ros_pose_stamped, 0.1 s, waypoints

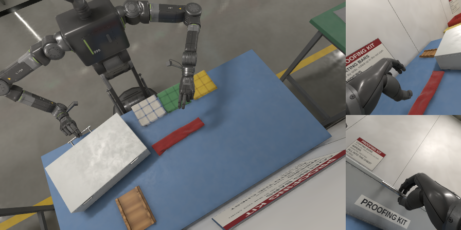R 361 -358 974, 86 19 -47, 46 10 88, 12, tips 15 33 124, 24 61 125, 6 61 125, -10 40 66, -22 39 59. L 537 222 1098, 34 -34 -88, -75 46 -47, 60, tips 15 -9 124, 24 -84 125, 6 -84 125, -10 -40 66, -22 -39 59. Base. Camera 935 14 2019, -36 13 -92, 48 87 -6
right_pose: {position: {x: 0.3610, y: -0.3577, z: 0.9738}, orientation: {x: 0.538, y: 0.669, z: 0.399, w: 0.322}}
right_gripper: {position: 0.0125}
right_thumb: {thumb_x: 0.0149, thumb_y: 0.0333, thumb_z: 0.1243}
right_index: {index_x: 0.0238, index_y: 0.0610, index_z: 0.1254}
right_middle: {middle_x: 0.0063, middle_y: 0.0607, middle_z: 0.1252}
right_ring: {ring_x: -0.0096, ring_y: 0.0401, ring_z: 0.0658}
right_little: {little_x: -0.0217, little_y: 0.0391, little_z: 0.0593}
left_pose: {position: {x: 0.5368, y: 0.2216, z: 1.0982}, orientation: {x: -0.461, y: 0.852, z: -0.237, w: 0.072}}
left_gripper: {position: 0.0598}
left_thumb: {thumb_x: 0.0152, thumb_y: -0.0095, thumb_z: 0.1244}
left_index: {index_x: 0.0240, index_y: -0.0844, index_z: 0.1255}
left_middle: {middle_x: 0.0063, middle_y: -0.0842, middle_z: 0.1254}
left_ring: {ring_x: -0.0102, ring_y: -0.0399, ring_z: 0.0658}
left_little: {little_x: -0.0216, little_y: -0.0389, little_z: 0.0593}
base: {forward: 0.0000, left: 0.0000, turn_left: 0.000}

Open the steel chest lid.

right_pose: {position: {x: 0.3610, y: -0.3582, z: 0.9733}, orientation: {x: 0.538, y: 0.669, z: 0.399, w: 0.322}}
right_gripper: {position: 0.0073}
right_thumb: {thumb_x: 0.0149, thumb_y: 0.0362, thumb_z: 0.1242}
right_index: {index_x: 0.0238, index_y: 0.0580, index_z: 0.1253}
right_middle: {middle_x: 0.0063, middle_y: 0.0572, middle_z: 0.1251}
right_ring: {ring_x: -0.0096, ring_y: 0.0402, ring_z: 0.0654}
right_little: {little_x: -0.0213, little_y: 0.0388, little_z: 0.0585}
left_pose: {position: {x: 0.5366, y: 0.2221, z: 1.0981}, orientation: {x: -0.464, y: 0.851, z: -0.237, w: 0.073}}
left_gripper: {position: 0.0596}
left_thumb: {thumb_x: 0.0152, thumb_y: -0.0092, thumb_z: 0.1244}
left_index: {index_x: 0.0240, index_y: -0.0846, index_z: 0.1255}
left_middle: {middle_x: 0.0063, middle_y: -0.0844, middle_z: 0.1254}
left_ring: {ring_x: -0.0102, ring_y: -0.0398, ring_z: 0.0658}
left_little: {little_x: -0.0209, little_y: -0.0389, little_z: 0.0589}
base: {forward: 0.0000, left: -0.0005, turn_left: 0.000}
